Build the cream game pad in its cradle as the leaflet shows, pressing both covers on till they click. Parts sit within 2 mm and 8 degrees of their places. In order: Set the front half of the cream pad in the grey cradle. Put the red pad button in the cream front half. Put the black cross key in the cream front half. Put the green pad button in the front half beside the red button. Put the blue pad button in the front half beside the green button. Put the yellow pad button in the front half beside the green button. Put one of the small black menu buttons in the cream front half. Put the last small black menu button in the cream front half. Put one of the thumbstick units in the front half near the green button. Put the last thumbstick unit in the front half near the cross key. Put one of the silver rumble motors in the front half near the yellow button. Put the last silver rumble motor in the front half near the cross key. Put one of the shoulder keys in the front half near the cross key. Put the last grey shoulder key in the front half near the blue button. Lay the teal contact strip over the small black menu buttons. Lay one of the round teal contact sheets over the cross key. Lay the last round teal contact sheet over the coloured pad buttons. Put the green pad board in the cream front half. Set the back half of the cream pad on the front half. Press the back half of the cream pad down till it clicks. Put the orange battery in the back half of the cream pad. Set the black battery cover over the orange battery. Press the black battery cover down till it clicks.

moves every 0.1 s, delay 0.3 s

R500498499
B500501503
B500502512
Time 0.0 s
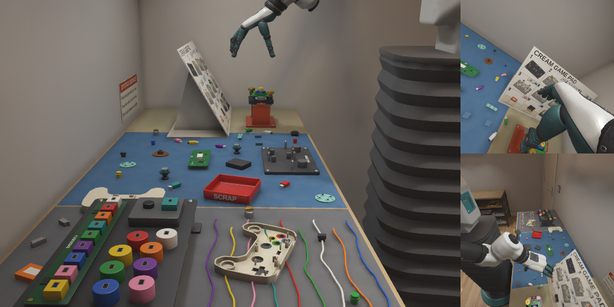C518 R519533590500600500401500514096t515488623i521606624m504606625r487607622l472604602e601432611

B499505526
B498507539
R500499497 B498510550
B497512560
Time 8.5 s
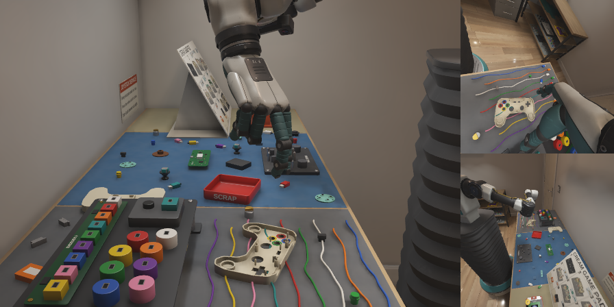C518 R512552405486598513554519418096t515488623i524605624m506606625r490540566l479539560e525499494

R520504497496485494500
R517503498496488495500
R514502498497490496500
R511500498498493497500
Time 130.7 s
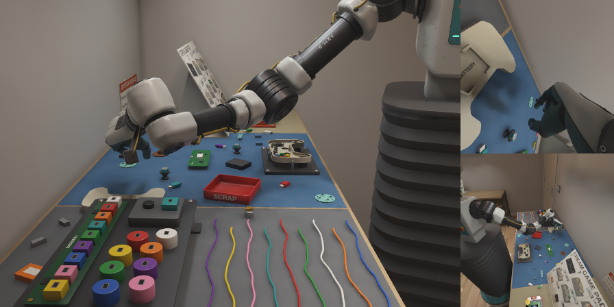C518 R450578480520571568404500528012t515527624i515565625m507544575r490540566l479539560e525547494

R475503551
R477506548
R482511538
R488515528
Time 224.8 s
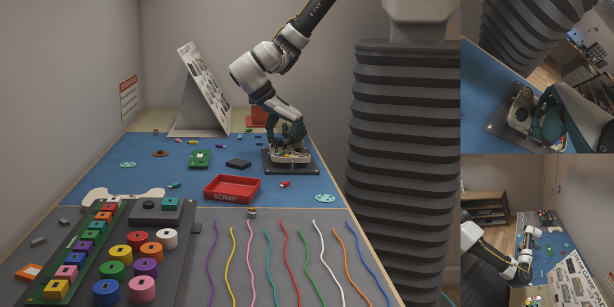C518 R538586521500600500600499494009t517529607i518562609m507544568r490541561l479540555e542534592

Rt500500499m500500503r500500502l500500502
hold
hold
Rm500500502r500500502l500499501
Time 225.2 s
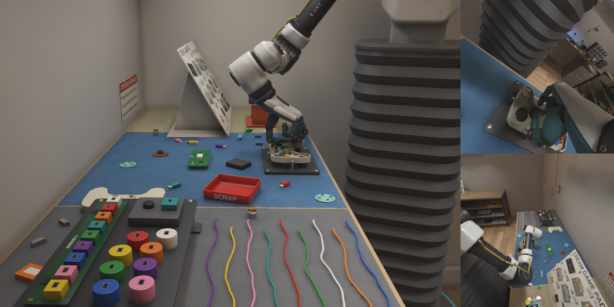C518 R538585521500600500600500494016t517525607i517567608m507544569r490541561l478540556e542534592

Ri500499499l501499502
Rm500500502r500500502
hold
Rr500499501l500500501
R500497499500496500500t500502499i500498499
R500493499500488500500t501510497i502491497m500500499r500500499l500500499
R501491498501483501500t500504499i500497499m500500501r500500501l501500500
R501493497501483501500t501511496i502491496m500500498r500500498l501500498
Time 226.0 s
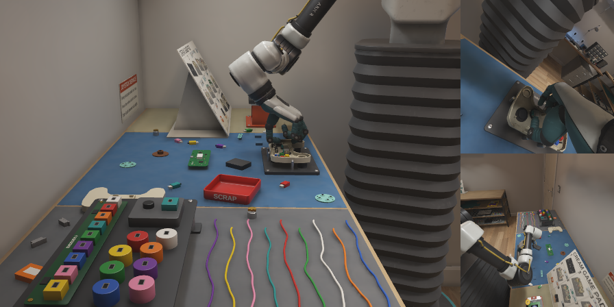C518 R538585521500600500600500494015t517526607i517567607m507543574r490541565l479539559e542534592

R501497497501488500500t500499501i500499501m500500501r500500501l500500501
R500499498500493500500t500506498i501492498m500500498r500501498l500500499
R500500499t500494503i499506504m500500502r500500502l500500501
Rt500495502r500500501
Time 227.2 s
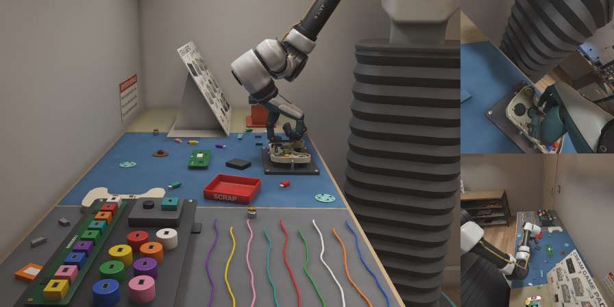C518 R538584520500600500598500518009t518530606i518564607m507543574r490540566l479539559e546538584

Ri500500501
hold
Rt500505500i500496501
hold
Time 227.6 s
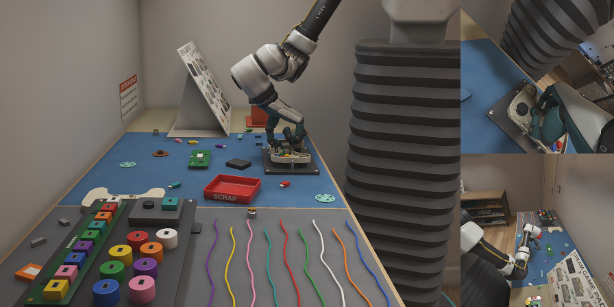C518 R538587521500600500599500517009t518530606i518564607m507543574r490540566l479539559e547539584

Ri500496501
Rt500502500i501496501
Rt499500500
Rt500496500i500496501
Rt500500499i499500500m500500499
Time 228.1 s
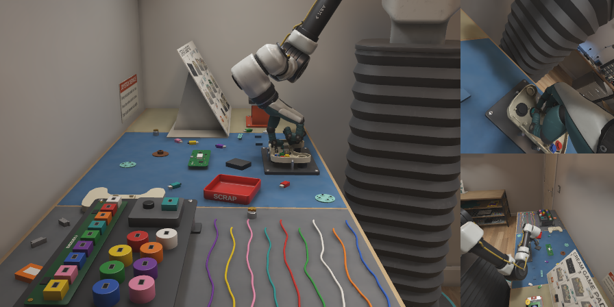C518 R538587521500600500599500517003t518534606i518560607m507543574r490540566l479539559e547539584

Rm500500497r500500498l500500498
Rt500503499i500500499r500500497
R501499499i500499500m500500497l500500498
R501498499500501500500t500501500r500501498l501500498
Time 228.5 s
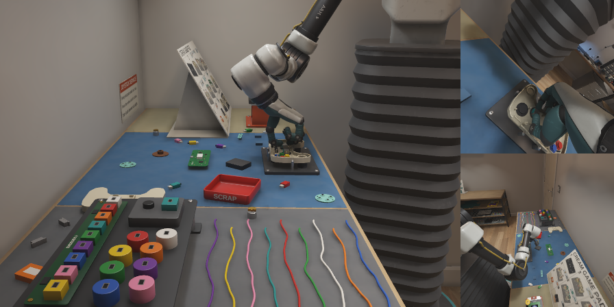C518 R538587521500600500599500517003t517532606i519557608m507543574r490540566l479539559e547539584

R501498499500506500500
R501498499500513500500m500500499
R501499500500517500500
R500499500500517500500
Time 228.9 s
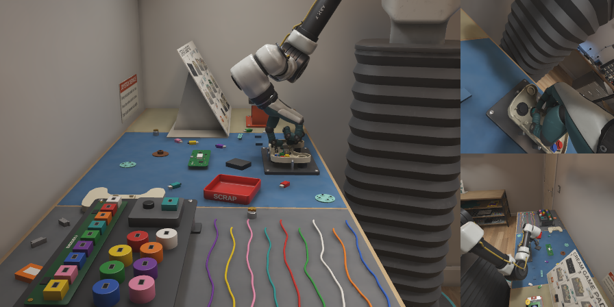C518 R538587521500600500599500517002t517534606i518558607m507543571r490540563l478539557e547539584

R500499500500511500500
hold
Rt500502499
R501500499
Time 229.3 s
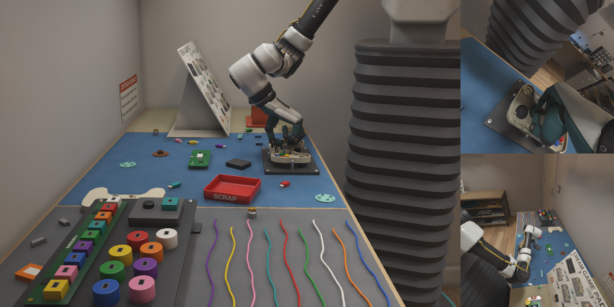C518 R538587521500600500600500498002t517534606i518558607m507544570r490541562l479539556e544536589

hold
hold
Ri500498500
hold
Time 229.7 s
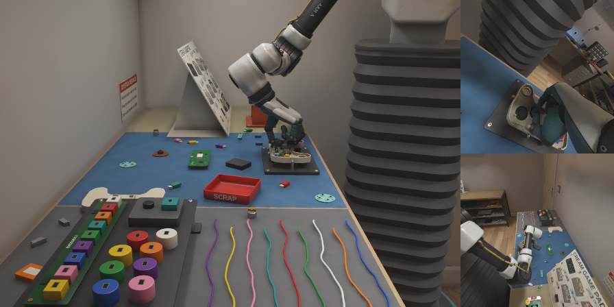C518 R538587521500600500600500494002t517534606i518558607m507543570r490541562l479539556e543535591

hold
Rt500501500i500499500
Rt500500499i500500499
Rt500498500i500502500
Rt500495501i499505500
Rt500496500
hold
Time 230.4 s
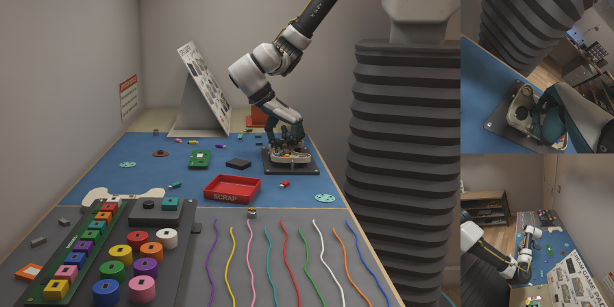C518 R538587521500600500600500494002t517534606i518558607m507543570r490541562l479539556e543535591

Rt499496501i499504501
Ri499504501
Ri499505501
Rt499496502
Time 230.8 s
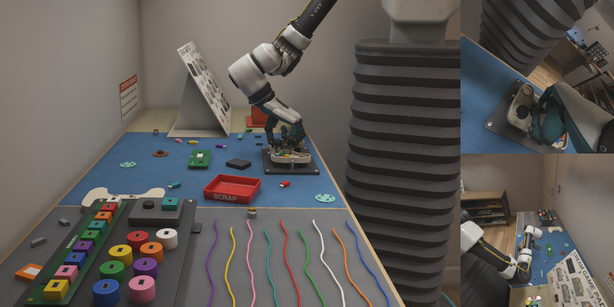C518 R537587521500600500600500494006t518531605i518560607m507543570r490541562l479539556e543535591

Ri499505502
Rt500498501m499500504r500499504l500500504
Rt500503499i500497499m499500503r500499503l500500503
Rt501509497i502491497m499500500r500500499l500501500
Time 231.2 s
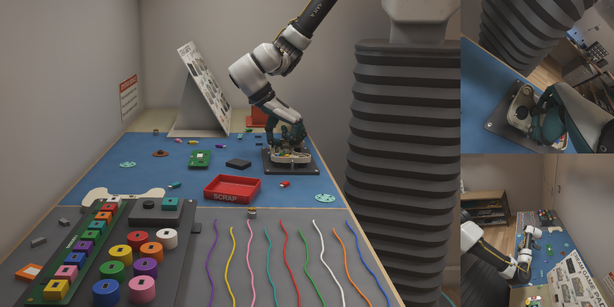C518 R538587521500600500600500494010t517529606i518563607m507543570r490541562l479539556e543535591

Rt501514494i502487494m500500497l501500497
R500498499r500500498l501500498
R500487496t500503499i500498499m501500500l501500500
R498476491500501501500t499492504i498508504m500500502r500500502l500500502
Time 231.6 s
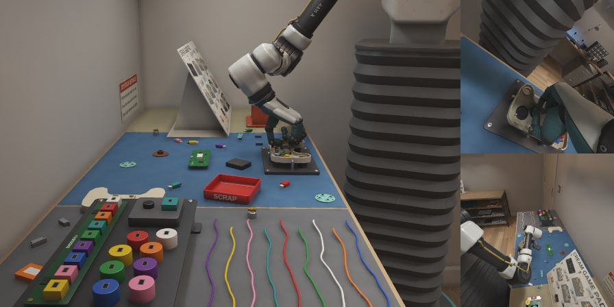C518 R538587521500600500600500494002t518534604i519559605m506543571r490540564l479540558e543535591

R493472475500506501500t499487505i497513505m500501503r500500502
R488476460500512500500t499488505i498511504m500500502r500500502l500500502
R485484447500522499500t500494502m500500502r500500502
R484492444500529500500t500498500m500500502l500499501
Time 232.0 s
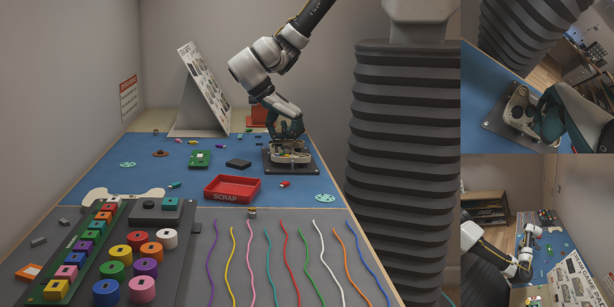C518 R537581518500600500600500493000t518536604i519558605m506543571r490540564l479540558e541534590

R484498446500534500500
R485499450500535501500
R486499454500535501500
R487498455500536501500
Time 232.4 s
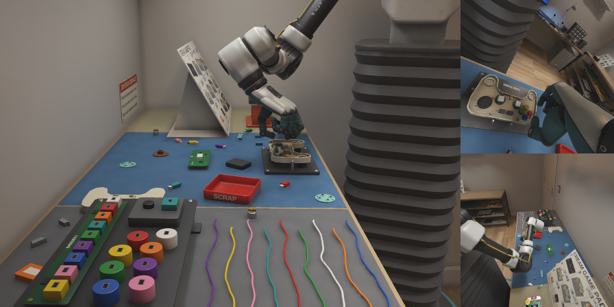C518 R531577499501600501593500464012t517528607i517566608m506543574r490540566l479539559e541535577

R488499457499536501500
R488499458499536501500
R488499459500535501500
R487499458500536501500
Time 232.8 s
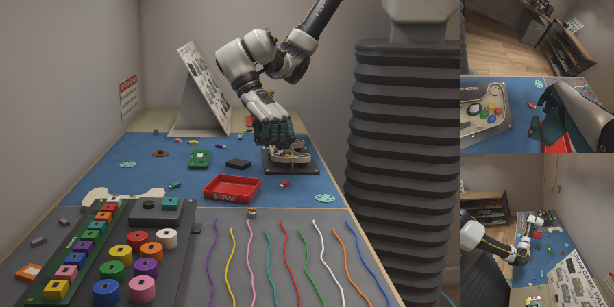C518 R525576481501600501567500425012t517527606i517566608m506544574r490540566l479539559e545537566

R487499457500536502500
R487499456500536502500
R485500452500536502500
R485503451500535501500
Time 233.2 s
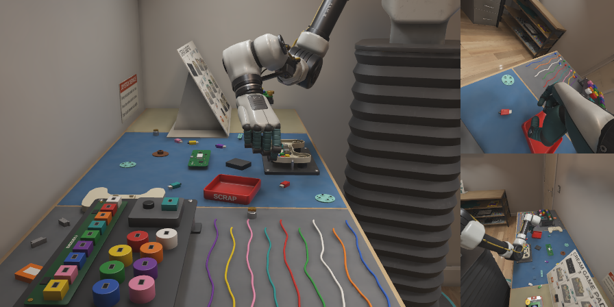C518 R520577465502600501526500403012t517527606i517566608m506544574r490540566l479539559e552539555

R486511453500532501500
R488519459500526502500
R492525471500518502500
R496526484499510502500
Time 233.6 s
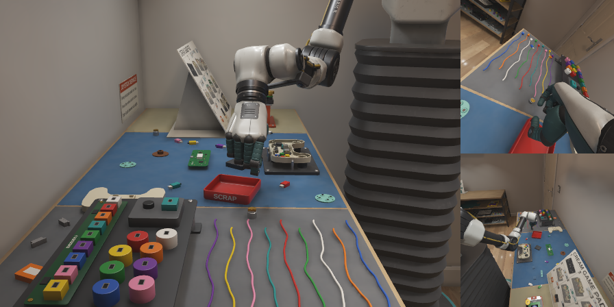C518 R514577449502600501484501401012t517527606i517566608m506544574r490540566l479539559e560536538

R499522496
R500515500
R501507501500501501500
hold
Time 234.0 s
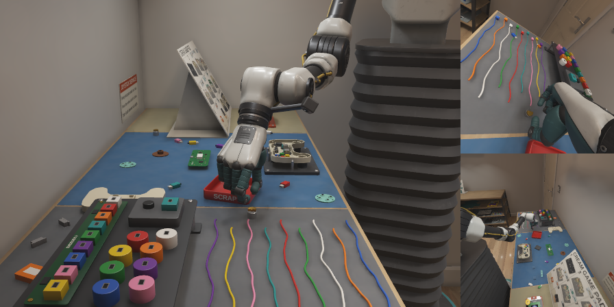C518 R510586436502600501459501409012t517527606i517566608m506544574r490540566l479539559e563528524

hold
hold
hold
hold
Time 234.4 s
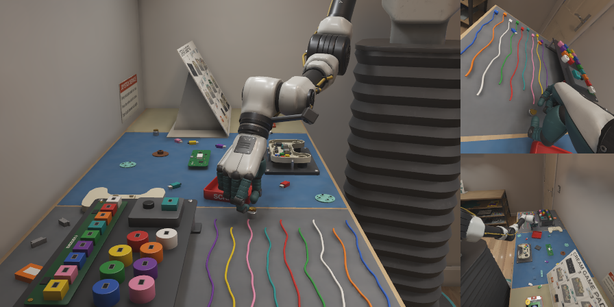C518 R510590436501600500457501409012t517527606i517566608m506544574r490540566l479539559e563527523

R501498502
hold
R501498502
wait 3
R503503499
R505508498500501501500
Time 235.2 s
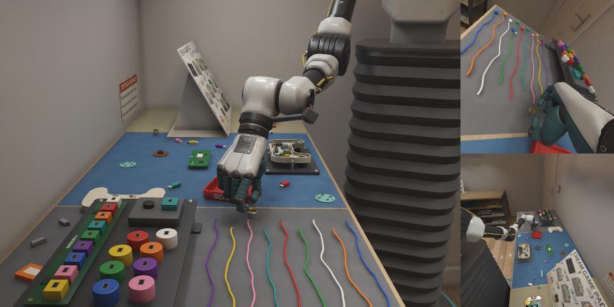C518 R510590436501600500458501409012t517527606i517566608m506544574r490540566l479539559e563528524

R505509498
R503505499499501501500
R501502500
R501501501
hold
